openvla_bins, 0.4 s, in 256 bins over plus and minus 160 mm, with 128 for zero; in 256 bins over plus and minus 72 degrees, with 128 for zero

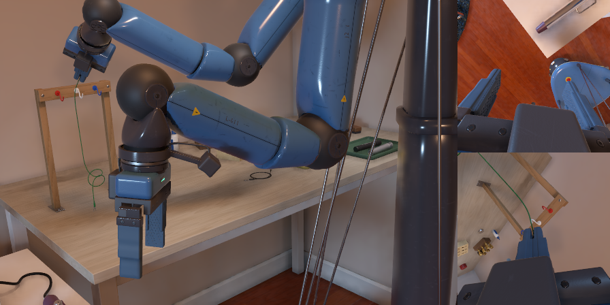R -339 -182 1156, -42 41 81, -88 -41 -25, 3. L -119 140 702, -5 98 22, 16 -21 97, 94. Base. Camera 1300, -5 -96 -27

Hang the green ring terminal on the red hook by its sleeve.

128 128 128 128 128 128 0 128 128 128 128 128 128 255 128 128 128
